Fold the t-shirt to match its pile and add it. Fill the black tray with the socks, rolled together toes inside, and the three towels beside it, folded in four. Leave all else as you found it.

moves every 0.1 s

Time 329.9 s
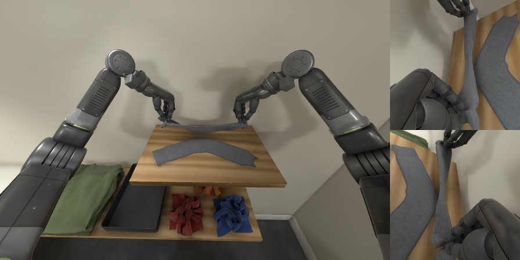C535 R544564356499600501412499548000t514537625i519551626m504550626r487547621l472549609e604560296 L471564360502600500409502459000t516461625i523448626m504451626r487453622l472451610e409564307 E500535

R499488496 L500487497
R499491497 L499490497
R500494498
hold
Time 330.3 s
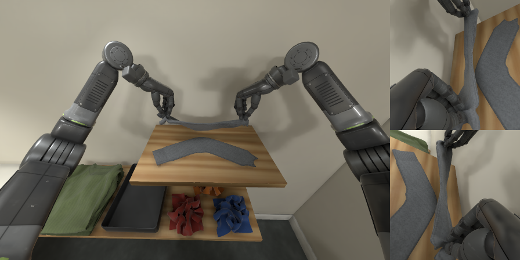C535 R544560355499600501412499548000t514537625i519551626m504550626r487547621l472549609e604558296 L471560360502600500409502459000t516461625i523448626m504451626r487453622l472451610e410562307 E500535

hold
L500499499
hold
R499499499
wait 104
R500501496 L499502496
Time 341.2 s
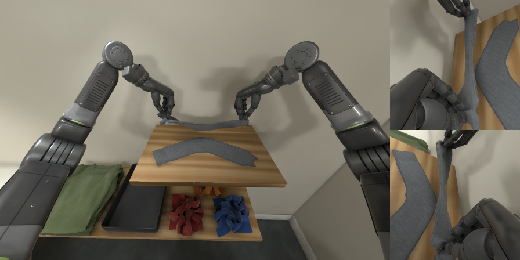C535 R544560355499600501412499548000t514537625i519552626m504550626r487547621l472549609e603558296 L471560360502600500409502459000t516461625i523448626m504451626r487453622l472451610e410562307 E500535

R499504493 L499505493501500500500
R499508489 L499508490
R499509487e509506492 L499509487
R500510486e511505491 L499510486
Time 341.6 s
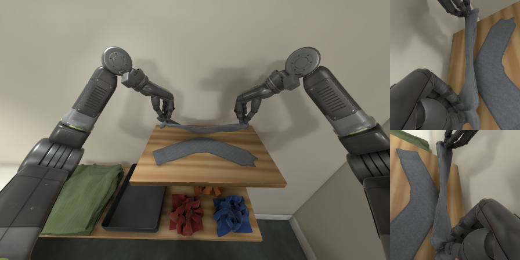C535 R543563352499600501412499548000t514537625i519552626m504550626r487547621l472549609e606560294 L471563357502600501409502459000t516461625i523448626m504451626r487453622l472451610e408565306 E500535

R500509486500500501500 L500510485e490509494
R500510485 L499511485e491511494
R499507484 L500507485e492508494
R499510484 L499509485e492509494
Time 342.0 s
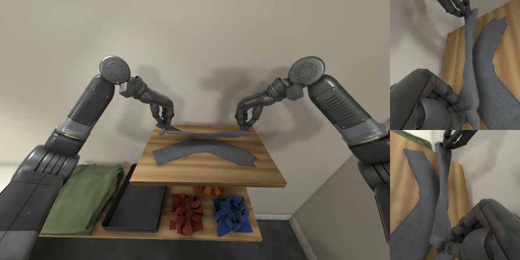C535 R543567347498600501412498548000t514537625i519552626m504550626r487547621l472549609e610562290 L471567351502600501409502459000t516461625i523448626m504451626r487453622l472451610e404569304 E500535

R500509485 L499509485e492509494
R499509486 L499509486
R499511487 L500511486
R499511488 L500511487
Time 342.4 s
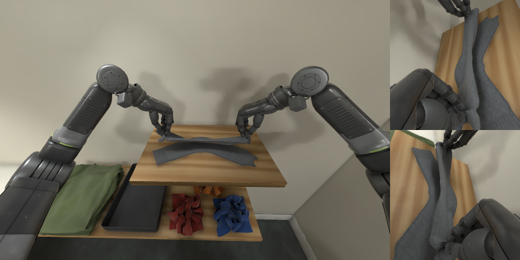C535 R543571342498600501412498548000t514537625i519552626m504550626r487547621l472549609e614564287 L471571347502600501409502459000t516461625i523448626m504451626r487453622l472451610e401573301 E500535

R500512488 L499512488
R500511490 L499511490
R500510491 L500510492
R500507493 L500507494
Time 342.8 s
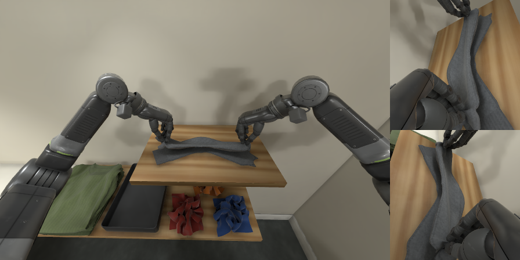C535 R543576338498600501412498548000t514537625i519552626m504550626r487547621l472549609e616567284 L471576343502600501409502459000t516461625i523448626m504451626r487453622l472451610e398576299 E500535

R499505495 L499505495
L499503496
hold
hold
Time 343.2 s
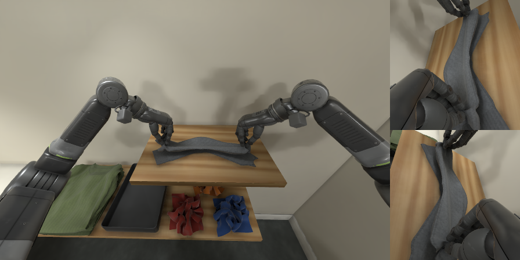C535 R543578337498600501412498548000t514537625i519552626m504550626r487547621l472549609e617568283 L471578341502600501409502459000t516461625i523448626m504451626r487453622l472451610e398577298 E500535

hold
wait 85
R500502496 L499501497
R500505494 L499504495
R500509492501500499500 L499508493
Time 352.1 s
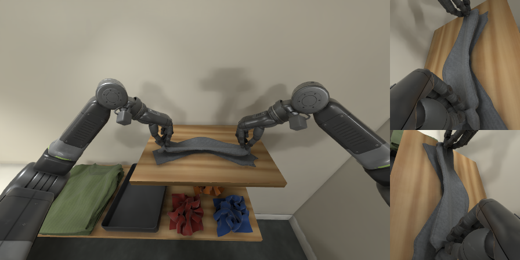C535 R543579336498600501412498548000t514537625i519552626m504550626r487547621l472549609e617568282 L471579340502600501409502459000t516461625i523447626m504451626r487453622l472451610e397578297 E500535

R500511492 L499511492
R500512492 L499513492
R500512493 L499513493
R500512494 L499512495
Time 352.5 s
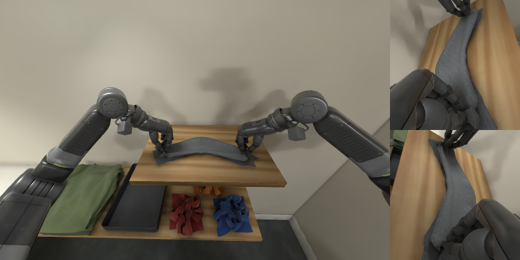C535 R543584333499600501412498548000t514537625i519552626m504550626r487547621l472549609e619570279 L471584338502600501409502459000t516461625i523447626m504451626r487453622l472451610e395581295 E500535

R500511496 L499509496
R499508497 L499507497
R499505497 L499505497
R499502498 L499503498
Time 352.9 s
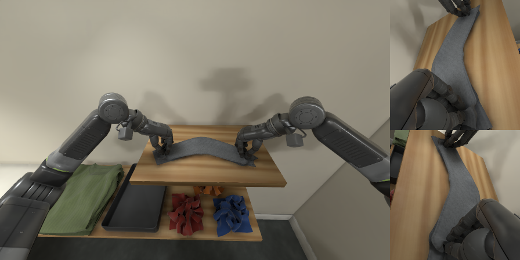C535 R543588332499600501412498548000t514537625i519552626m504550626r487547621l472549609e620572277 L470587337502600501409502459000t516461625i523447626m504451626r487453622l472451610e394583293 E500535

hold
R500500499
hold
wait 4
R501499498t503521492i501487495m501496497r500502501l499502500 L499499498t501481493i497510496m501504498r500498500l499498500
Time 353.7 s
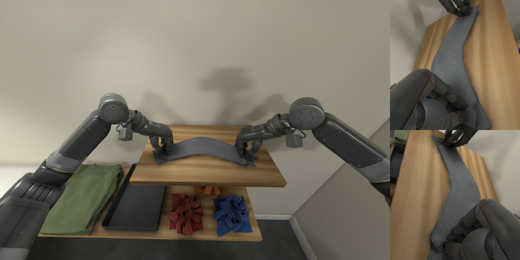C535 R543588333499600501412498548000t514537625i519552626m504550626r487547621l472549609e620572277 L470587337502600501409502459000t516461625i523447626m504451626r487453622l472451610e394583293 E500535

R502499498t501507496i502501499m500506499r499512501l498508501 L498499498t500496497i498498499m500493500r499489501l499491501
R502499497t501490499i502515500m500514500r500521501l499520501 L497499497t500512499i499485500m500483500r499479501l499477501
R502499497t500484499i501519500m500517500r499522500l500521500 L496499497t500519500i500481500m500479500r499477500l501477500
R502499497t500481501i500518500m501514500r501514499l501514499 L496499497t500520501i500482500m500484500r501485499
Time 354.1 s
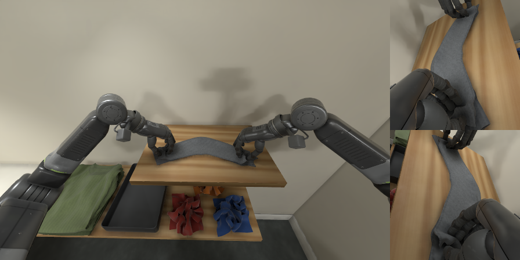C535 R545588332499600501412498548023t515528624i521567626m504565626r487568622l471569610e621572276 L469588337502600501409502459025t515473624i521432626m504433626r486431622l472428610e393583293 E500535

R502498497t500489500m500510499r501507499l501508499 L497499498t499511501i500492500m500491500r501493499
R502498497t500496500i500503499m500505500l501504500 L497499498t500503500i500498499l500498499
R502499498r500502500l501503500 L497499498
R502499498 L497499498
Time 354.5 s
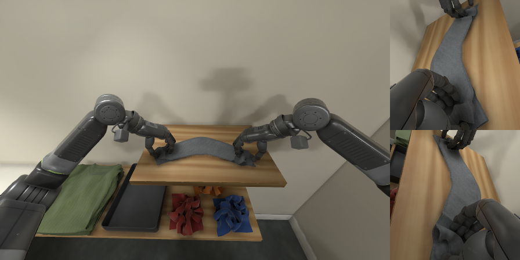C535 R545588331499600501412498548036t515521624i521572625m504572625r488573621l472574609e622571275 L468588336502600501409502459036t515479624i521428625m504428626r487427621l472425609e392583292 E500535

R503499498 L497499498
R503499497t500501500 L496499497
R502498497 L496498497
R501496498 L498496498
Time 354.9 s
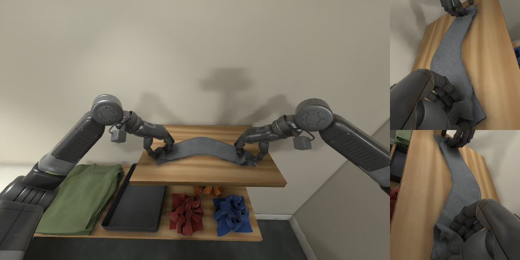C535 R547588331499600501412498548036t515521624i521572625m504572625r487573621l472575609e622571274 L467587336502600501409502459036t515479624i521427625m504428626r487427621l472425609e391583291 E500535

R500493499 L499493499
R500488499 L500488499
R499483499 L499483499
R500479498 L500479499
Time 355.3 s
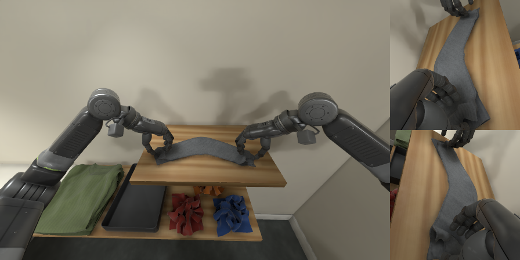C535 R547584331499600501412498548036t515522624i521572625m504572625r487573621l472575609e622570275 L467583336502600501409502459036t515479624i521427625m504428626r487427621l472425609e392581292 E500535

R500477499 L500478499
R500484499 L500484498
hold
hold
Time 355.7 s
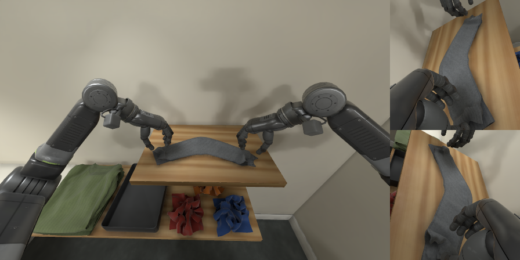C535 R547578331499600501412498548036t515522624i521572625m504572625r487573621l472575609e621568277 L467577336502600501409502459036t515479624i521427625m504428626r487427621l472425609e393578295 E500535

hold
R500502499501500501500t500495500i500505500m500505500r500505500l500505500
R501505500501500503500
R503509501502500505500
R503511501503500506500
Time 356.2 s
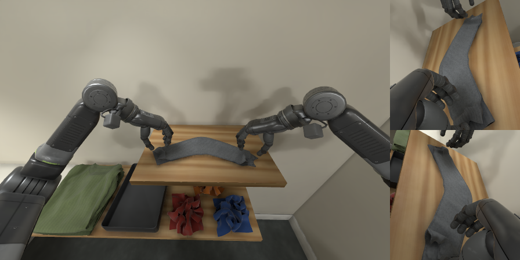C535 R547580331495600503412494548045t515517624i521577625m504577625r487578621l472579609e622569275 L467577336502600501409502459036t515479624i521427625m504428626r487427621l472425609e393578295 E500535

R503513500503500505500
R501513500502500504500
R500512500
R499510499
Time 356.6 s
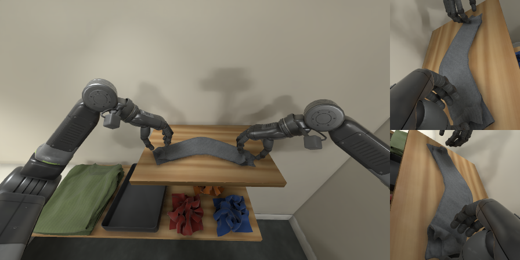C535 R548585332489599506413488548045t515517624i521577625m504577625r487578621l472579609e624572270 L467577336502600501409502459036t515479624i521427625m504428626r487427621l472425609e393578295 E500535

R499507499
R499505499 L499499499
hold
R500500498
